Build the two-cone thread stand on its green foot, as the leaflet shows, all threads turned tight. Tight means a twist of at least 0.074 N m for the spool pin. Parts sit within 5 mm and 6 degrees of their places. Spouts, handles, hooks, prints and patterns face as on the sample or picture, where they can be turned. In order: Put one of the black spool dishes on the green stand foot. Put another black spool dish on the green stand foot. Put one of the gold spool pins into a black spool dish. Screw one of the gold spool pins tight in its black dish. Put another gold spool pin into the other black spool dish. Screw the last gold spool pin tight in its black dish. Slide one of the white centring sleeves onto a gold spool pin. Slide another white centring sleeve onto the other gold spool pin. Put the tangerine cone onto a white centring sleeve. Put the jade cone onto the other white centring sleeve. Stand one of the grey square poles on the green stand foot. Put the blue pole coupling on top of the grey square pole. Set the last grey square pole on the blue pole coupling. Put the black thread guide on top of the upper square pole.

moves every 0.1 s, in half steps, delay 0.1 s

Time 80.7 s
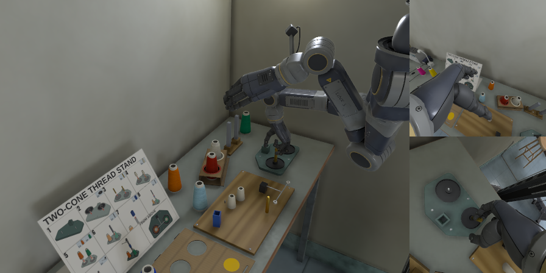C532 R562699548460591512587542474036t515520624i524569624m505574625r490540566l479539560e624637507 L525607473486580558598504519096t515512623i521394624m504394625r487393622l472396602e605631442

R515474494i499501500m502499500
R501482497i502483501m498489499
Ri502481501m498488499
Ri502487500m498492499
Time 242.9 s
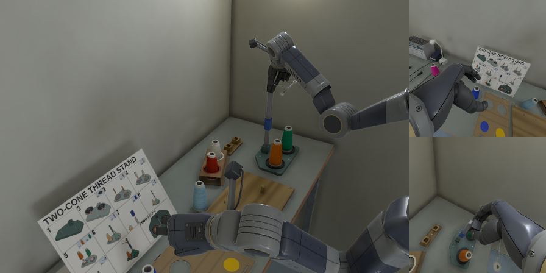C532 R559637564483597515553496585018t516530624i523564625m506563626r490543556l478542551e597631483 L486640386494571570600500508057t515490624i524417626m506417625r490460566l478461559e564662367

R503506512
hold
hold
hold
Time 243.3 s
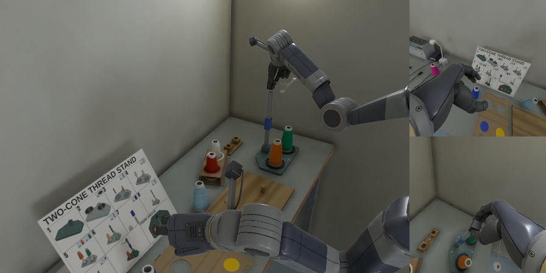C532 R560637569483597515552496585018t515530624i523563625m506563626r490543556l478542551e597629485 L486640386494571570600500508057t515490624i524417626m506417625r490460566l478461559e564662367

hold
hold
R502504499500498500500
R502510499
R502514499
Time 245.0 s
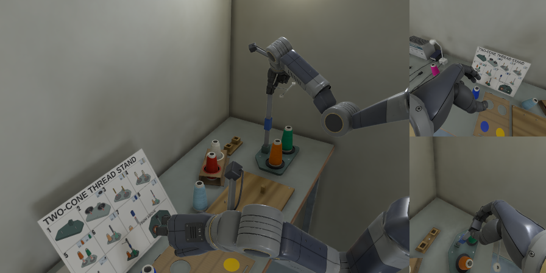C532 R560643569483597516551495586017t516530624i523563625m506563625r490543556l478542551e599632483 L486640386494571570600500508057t515490624i524417626m506417625r490460566l478461559e564662367

R503526498i497479492
R503530498
R505534497
R505534497
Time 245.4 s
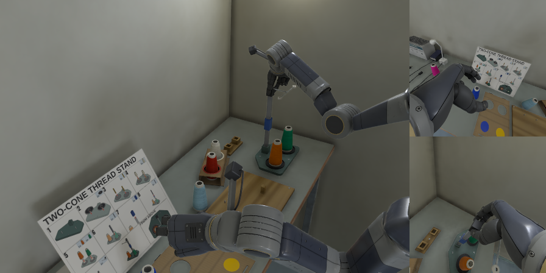C532 R560645569483597516551494586017t515531624i521564625m502562625r490543556l478542551e599633483 L486640386494571571600500508057t515490624i524417626m506417625r490460566l478461559e564662367

R503532498
R503528498i499478491
hold
hold
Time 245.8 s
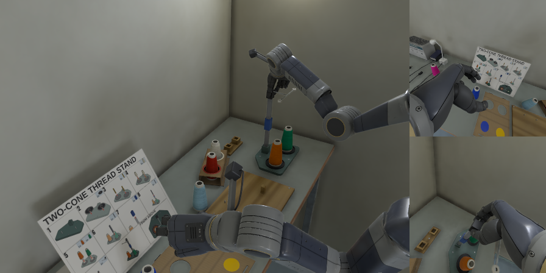C532 R560647569483597517551494586017t515531624i521564625m502562625r490543556l478542551e600635482 L486640386494571571600500508057t515490624i524417626m506417625r490460566l478461559e564662367

R503526498
R503530498t502539481m503479490
Rt505540479i500479492
hold
hold
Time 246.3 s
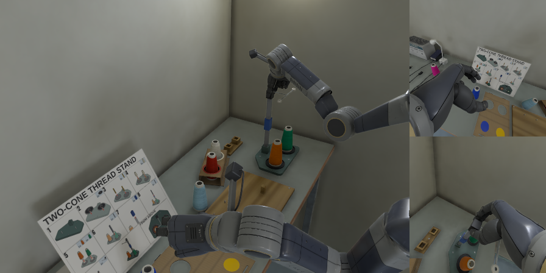C532 R560648568483597517551494586017t519531624i524564625m509562625r490543556l478542551e600635482 L486640386494571571600500508057t515490624i524417626m506417625r490460566l478461559e564662367

hold
hold
R504516500496488498500t501538481i496481493m496480490
R504508500496478498500t500534484i496483494m496482492r500501500
R505506501496482498500t500532487i497484495m499484493
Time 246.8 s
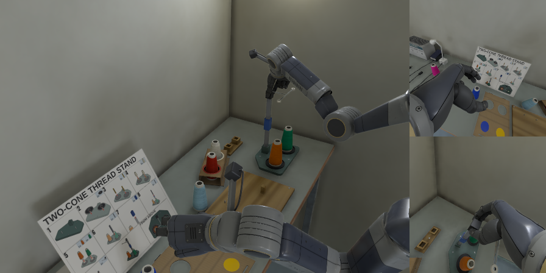C532 R560648568482597516548494587017t519531624i524564625m507562625r490543556l478542551e600635482 L486640386494571571600500508057t515490624i524417626m506417625r490460566l478461559e564662367

Rt500530488i498485495m501486493
Rt499528489i499486495m500487494
Rt498527489
Rt498526490i499487496m500488495
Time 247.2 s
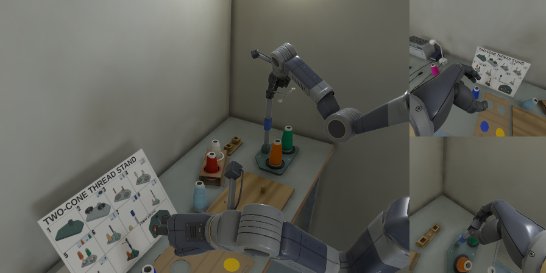C532 R560648569482597514541495591017t519531624i523564625m505561625r490543556l478542551e601636482 L486640386494571570600500508057t515490624i524417626m506417625r490460566l478461559e564662367

R504506495500494500500
R504506495500490500500t497525491
hold
Ri498487496m500489495
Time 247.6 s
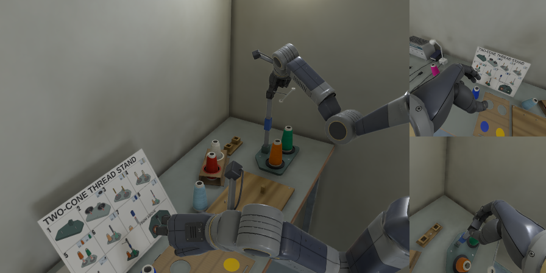C532 R560648568481597514538494592017t519531624i524565625m506561625r490543556l478542551e602637481 L486640386494571570600500508057t515490624i524417626m506417625r490460566l478461559e564662367

R502506496i498488496
hold
Rt497519494i499491498m499491497
R503502498t499506498i500497499m500497499
R503500498t500499500i500501500m500501500
R502498499t500498500i500502500m500502500
Rt500497500i500503500m500503500
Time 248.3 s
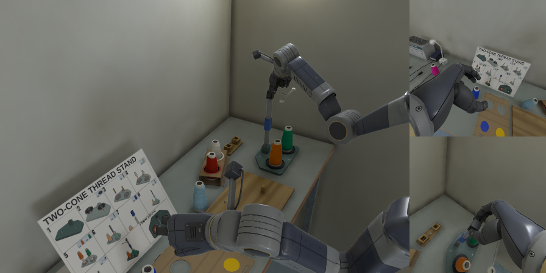C532 R561647568481597513538495593020t519529624i523565625m507562626r490543556l478542551e602638481 L486640386494571570600500508057t515490624i524417626m506417625r490460566l478461559e564662367

Rt500497500i500504500m500504500
Rt498489500i500511500m500512500r500498503l501498502
Rt497491500i500508500r500499503l501497503
Rt497494500r500498506l500498505
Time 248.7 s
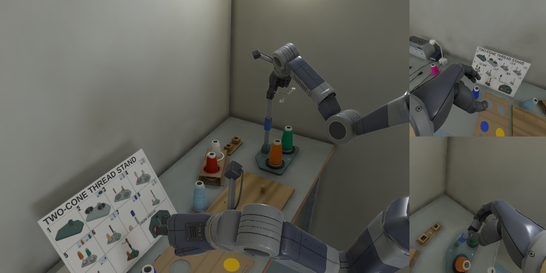C532 R561647568482597513537495593031t519524625i523572625m506569626r490543557l478541552e602637482 L486640386494571570600500508057t515490624i524417626m506417625r490460566l478461559e564662367

Rt497498500r500499504
R501490497l500500503
R501474497r500500502
R509452495r500500502l501500502
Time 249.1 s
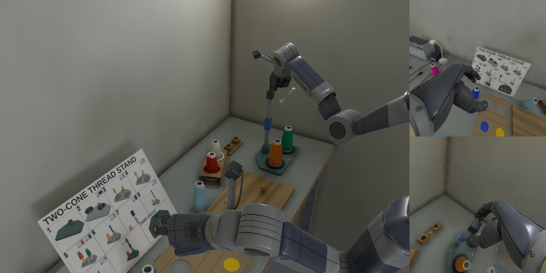C532 R561647568482597513537495593044t515517625i523576625m506576626r490541562l478539557e602637482 L486640386494571570600500508057t515490624i524417626m506417625r490460566l478461559e564662367

R522438490499500503500r500500502e500484516
R545438479502500508500r500500502l500500502
R575450466505500513500
R594466455506500518500r500499501l500500501
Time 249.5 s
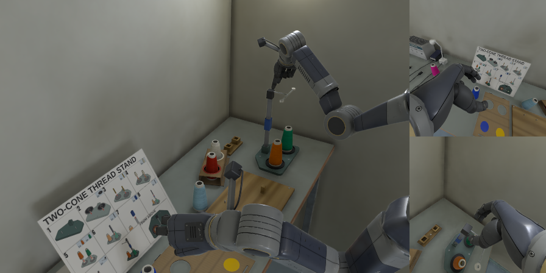C532 R565635566479597514537495593044t515517625i523576625m506576626r490541565l479539559e602636484 L486640386495571570600500508057t515490624i524417626m506417625r490460566l478461559e564662367

R602476453506500518500
R597488456505500516500r500500501
R590498460506500515500
R567510468504500511500
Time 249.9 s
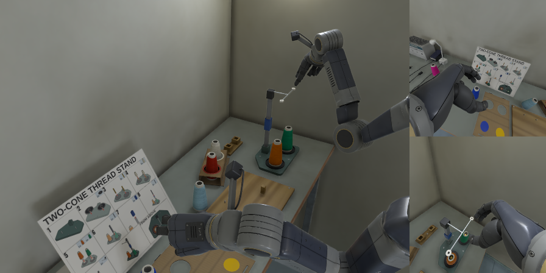C532 R585629557467592518538495592044t515517625i523576625m506576626r490540566l478539560e610646479 L486639386494571570600500508057t515490624i524417626m506417625r490460566l478461559e564662367

R543518478501500506500
R521516488
R509508495501500502500
hold
